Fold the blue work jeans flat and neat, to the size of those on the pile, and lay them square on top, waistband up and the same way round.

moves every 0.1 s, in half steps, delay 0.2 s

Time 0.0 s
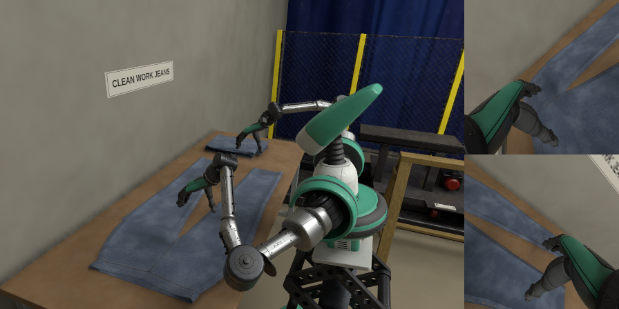C523 R526636595500600500409500541096t515488623i521606624m504606625r487607622l472604602e631587608 L476651489500600500592500460096t515512623i521394624m504394625r488393622l472396602e513642405

hold
R502498502
R503498509500502500500
R503496519502506500500
R506496527502510502500
R508494538502512502500
R511492548504516503500
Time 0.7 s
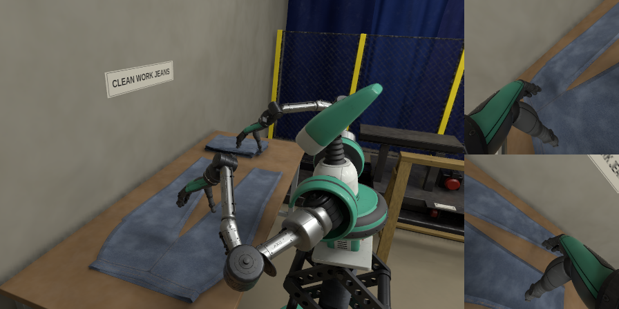C523 R526635598499600501410499544096t515488623i521606624m504606625r487607622l472604602e632588609 L476651489500600500592500460096t515512623i521394624m504394625r488393622l472396602e513642405

R511490558504518501500
R514488567506520503500
R515488573506522503500
R516488579506526503500
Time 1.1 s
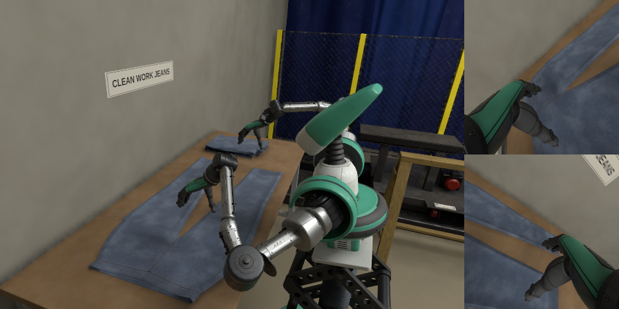C523 R529633610498600504416496555096t515488623i521606624m504606625r487607622l472604602e635591610 L476651489500600500592500460096t515512623i521394624m504394625r488393622l472396602e513642405

R517486586506528503500
R518484590508528503500
R518484594508530503500
R519484596508530503500
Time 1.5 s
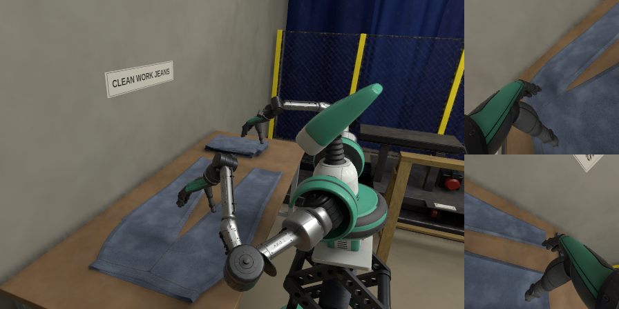C523 R532631625496600507427493567096t515488623i521606624m504606625r487607622l472604602e637594610 L476651489500600500592500460096t515512623i521394624m504394625r488393622l472396602e513642405

R519484598508532503500
R521484598507532505500
R519484598507532505500
R519484598508532503500
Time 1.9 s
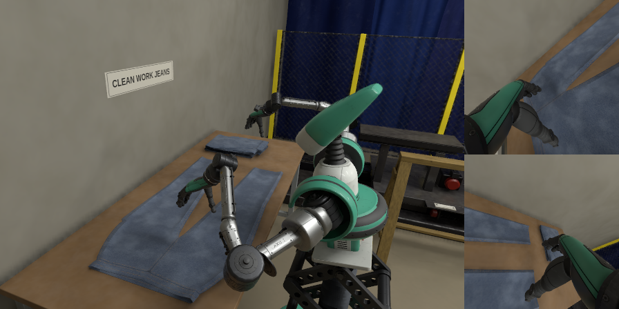C523 R536628645496599512443488581096t515488623i521606624m504606625r487607622l472604602e637593610 L476651489500600500592500460096t515512623i521394624m504394625r488393622l472396602e513642405

R519484598508530503500
R517484596508530503500
R516486592508528503500
R515486585508528503500
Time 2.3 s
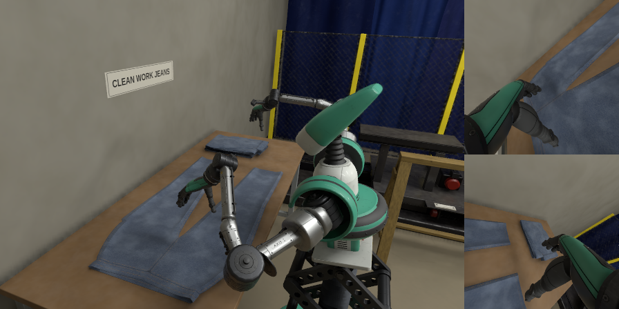C523 R540624667497598518465482592096t515488623i521606624m504606625r487607622l472604602e632591610 L476651489500600500592500460096t515512623i521394624m504394625r488393622l472396602e513642405

R516486579507526505500
R514486575507524505500
R511488569506522503500
R509490560506520503500
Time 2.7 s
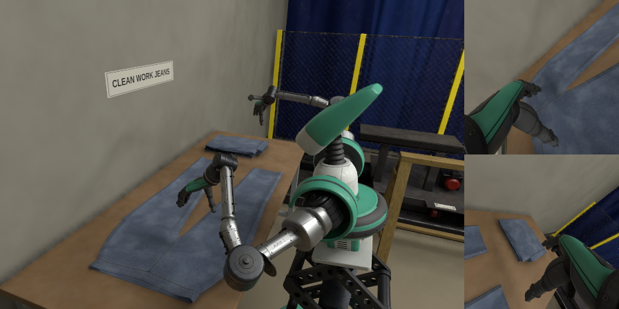C523 R544622684498598522483478596096t515488623i521606624m504606625r487607622l472604602e625589610 L476651489500600500592500460096t515512623i521394624m504394625r488393622l472396602e513642405

R508492552506516503500
R507492544506514503500
R505494531504510501500
R505496519502506500500
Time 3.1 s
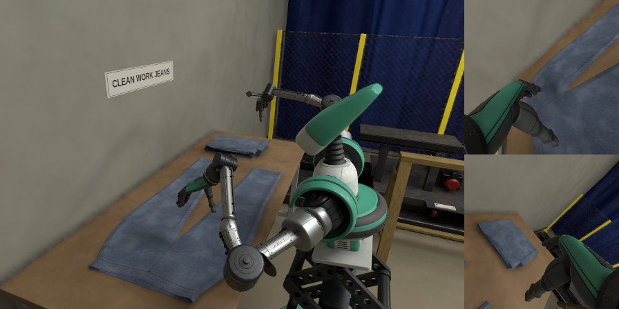C523 R546620696499597525495475597096t515488623i521606624m504606625r487607622l472604602e618588610 L476651489500600500592500460096t515512623i521394624m504394625r488393622l472396602e513642405

R502498511
hold
hold
hold
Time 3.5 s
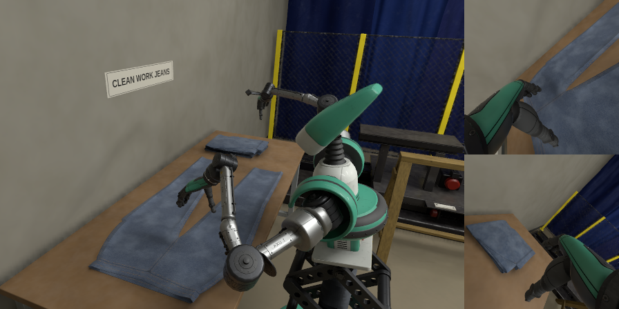C523 R546620699499597526498474597096t515488623i521606624m504606625r487607622l472604602e615588611 L476651489500600500592500460096t515512623i521394624m504394625r488393622l472396602e513642405

R502498500
R508496501500502500500
R515494504500502502500
R525490508499502504500
R535486512499504506500
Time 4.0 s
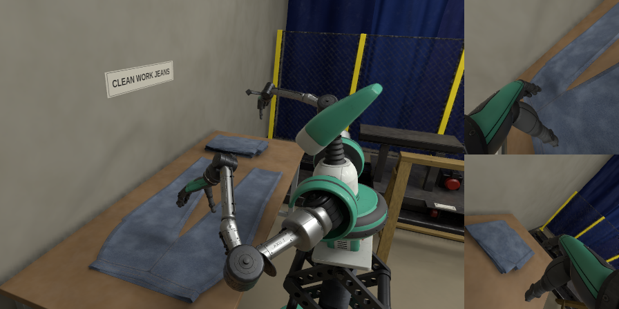C523 R548619699499597526499474597096t515488623i521606624m504606625r487607622l472604602e616588611 L476651489500600500592500460096t515512623i521394624m504394625r488393622l472396602e513642405

R544484513499504506500e531500499
R552482514499504508500
R558484515498504510500
R561488514498504510500
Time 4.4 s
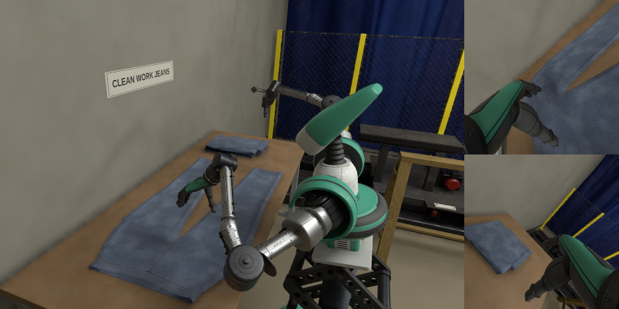C523 R557616702494597525503475597096t515488623i521606624m504606625r487607622l472604602e623589611 L476651489500600500592500460096t515512623i521394624m504394625r488393622l472396602e513642405

R563492514496504512500
R563496512494504513500
R557504511494502513500
R549510508494498515500e544536503
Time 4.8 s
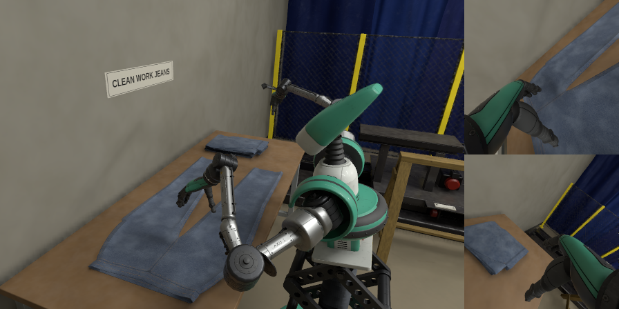C523 R570614704486596522508478597096t515488623i521606624m504606625r487607622l472604602e633594612 L476651489500600500592500460096t515512623i521394624m504394625r488393622l472396602e513642405

R542518505494496515500e542542505
R534524503492496515500e533552507
R522534501490494515500
R512546504490490513500
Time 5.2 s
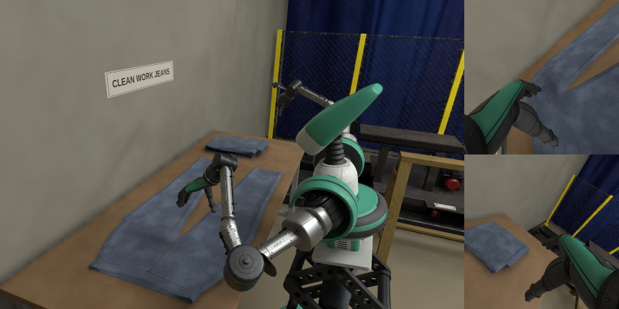C523 R577618705476596518507483598096t515488623i521606624m504606625r487607622l472604602e642603613 L476651489500600500592500460096t515512623i521394624m504394625r488393622l472396602e513642405

R499554504491486509500e501568516 L500498500
R485564504489484504500e490570515
R469572501490480500500e473566520
R450574496490476498500e460564520
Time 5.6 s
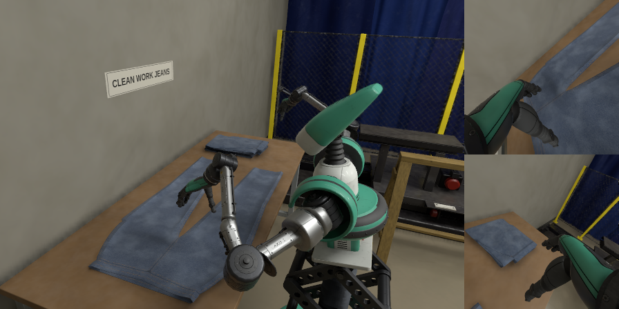C523 R577628706469595508499491600096t515488623i521606624m504606625r487607622l472604602e643617615 L476651489500600500592500460096t515512623i521394624m504394625r488393622l472396602e513642405

R431564489492474497500e449558518
R410548482495470493500e435540516
R397536474499466492500e427532515
R386510468505464493500e425518510
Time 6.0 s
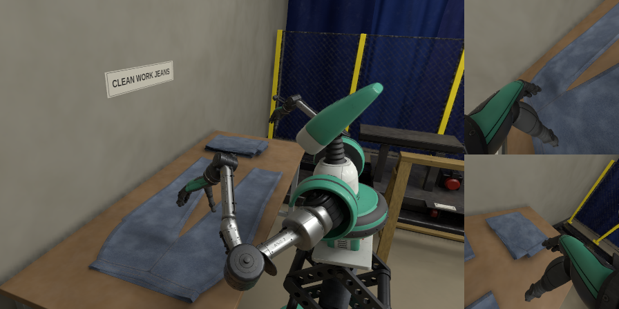C523 R564642703471596497481497598096t515488623i521606624m504606625r487607622l472604602e632628619 L476651489500600500592500460096t515512623i521394624m504394625r488393622l472396602e513642405

R383498459507464491500e424506508
R378482452509464491500e420494504
R375476444509464491500e419486499
R371472433510464489500e414478494
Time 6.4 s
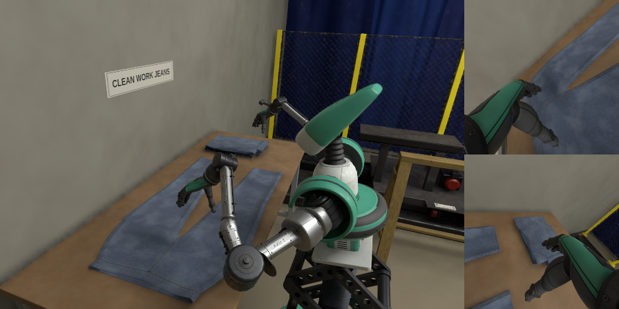C523 R540643696478597494456496590096t515488623i521606624m504606625r487607622l472604602e616630621 L476651489500600500592500460096t515512623i521394624m504394625r488393622l472396602e512642405

R371474421508464487500e413474488
R372474413508466487500e416468483
R384478413506470489500e424466480
R400480417506474489500e435466476
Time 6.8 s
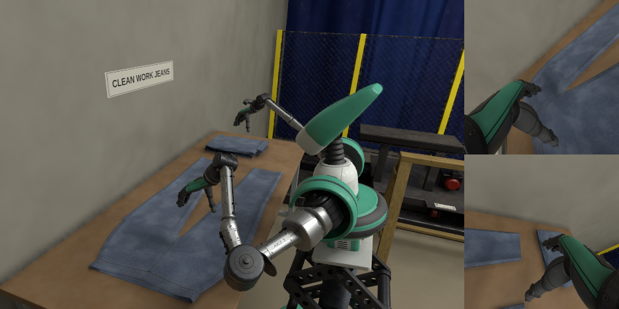C523 R514638680488599495434496575096t515488623i521606624m504606625r487607622l472604602e598625619 L476651489500600500592500460096t515512623i521394624m504394625r488393622l472396602e513642405

R419484424506478491500e443470479
R433482435505482493500e453472478
R450486445503486492500e459476479
R462488458503490494500e470482483
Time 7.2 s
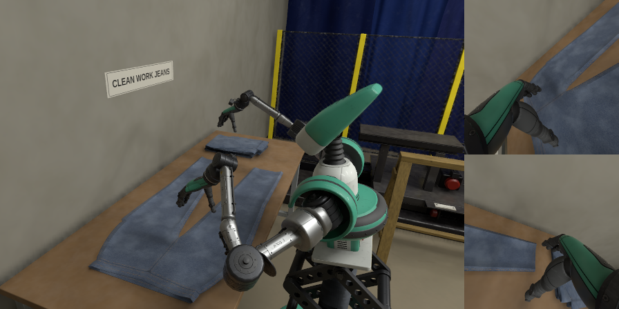C523 R496634665496600498423498563096t515488623i521606624m504606625r487607622l472604602e586618614 L476651489500600500592500460096t515512623i521394624m504394625r488393622l472396602e513642405

R474492470503494496500e480488489
R486496484502496498500e491492494
R495496493
hold
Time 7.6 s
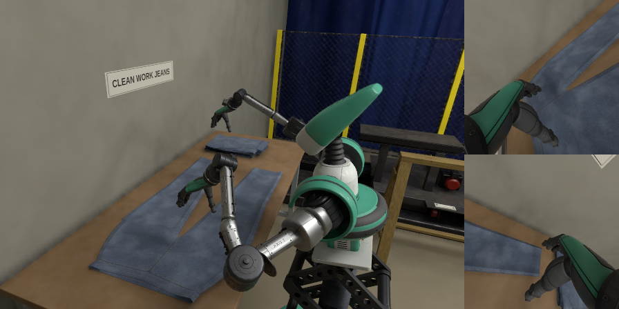C523 R490632658500600500419500559096t515488623i521606624m504606625r487607622l472604602e581615611 L476651489500600500592500460096t515512623i521394624m504394625r488393622l472396602e513642405

hold
Rt500502501i500498501m500498500r500498500l500499501 L494498497t500498501i500502501m500502500r500502500l500501501
Rt500507501i500493501m500492500r500492500l500495503 L485496492500498500500t500493501i500507501m500508500r500508500l500505503
Rt500511501i500489501m500488500r500488500l500492504 L474492484t500489501i500511501m500512500r500512500l500508504
